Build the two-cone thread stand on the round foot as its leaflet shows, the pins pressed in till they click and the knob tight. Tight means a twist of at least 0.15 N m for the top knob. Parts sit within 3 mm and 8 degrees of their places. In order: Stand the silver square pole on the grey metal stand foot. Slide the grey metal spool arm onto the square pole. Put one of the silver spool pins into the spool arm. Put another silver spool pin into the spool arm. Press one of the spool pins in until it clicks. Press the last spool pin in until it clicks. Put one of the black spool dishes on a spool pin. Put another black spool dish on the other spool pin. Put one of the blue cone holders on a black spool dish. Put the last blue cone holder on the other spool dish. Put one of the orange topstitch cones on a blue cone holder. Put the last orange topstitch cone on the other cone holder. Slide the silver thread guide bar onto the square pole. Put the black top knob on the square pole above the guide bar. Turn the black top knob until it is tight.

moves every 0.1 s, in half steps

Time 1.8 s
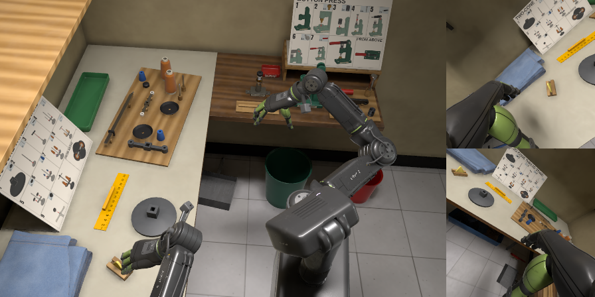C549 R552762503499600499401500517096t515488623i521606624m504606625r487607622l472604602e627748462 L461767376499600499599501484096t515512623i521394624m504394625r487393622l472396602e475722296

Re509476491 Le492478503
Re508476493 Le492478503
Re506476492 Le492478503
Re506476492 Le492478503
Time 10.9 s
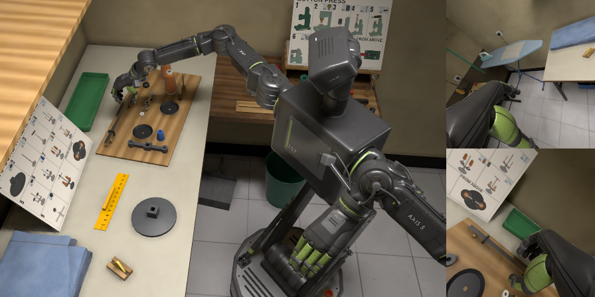C549 R413794565501600499401501511040t515519624i521574625m504574625r488575622l472577609e507726572 L560718363500600500579500561096t515512623i521394624m504394625r487393622l472396602e638705344

R443548518502516501500
R468546512501510503500
R490538507
R500520504
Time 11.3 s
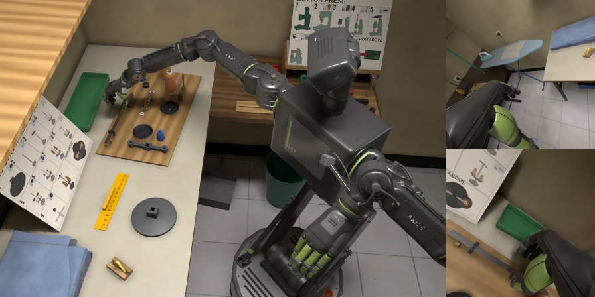C549 R402805569500600500402500521040t515519624i521574625m504574625r488575622l472577609e496726564 L559718363500600501579499561096t515512623i521394624m504394625r487393622l472396602e638705344

hold
hold
hold
R501516498
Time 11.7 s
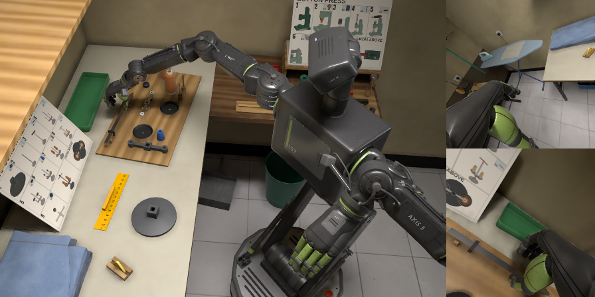C549 R402806569500600500402500521040t515519624i521574625m504574625r488575622l472577609e495726564 L560718363500600501579499561096t515512623i521394624m504394625r487393622l472396602e638705344

R499536497
R500548500
R500548500
R503542499
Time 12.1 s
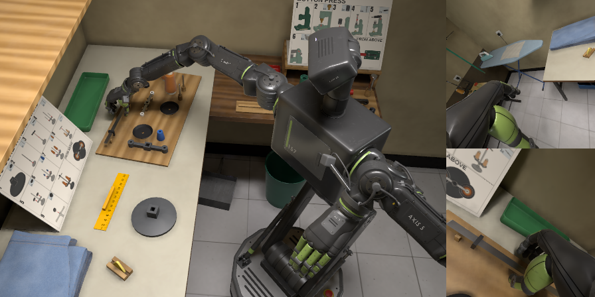C549 R402814569500600500402500521040t515519624i521574625m504574625r488575622l472577609e490729559 L560718363500600501579499561096t515512623i521394624m504394625r487393622l472396602e638705344

R503532499
R503516499
R503502499
hold
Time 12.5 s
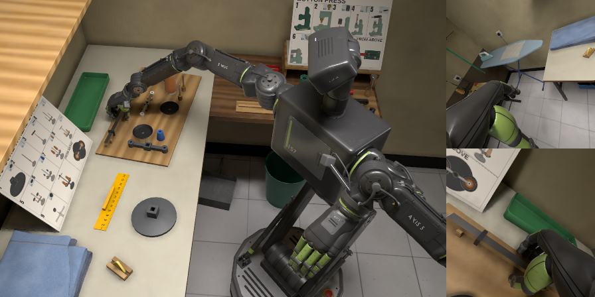C549 R401821569500600500402500521040t515519624i521574625m504574625r488575622l472577609e488731557 L560718363500600501579499561096t515512623i521394624m504394625r487393622l472396602e638705344

Rt500506500i500496500m500495500r500495500l500495500
hold
Rt500505500i500496500m500495500r500495500l500495500
Rt500504500i500496500m500495500r500495500l500495500
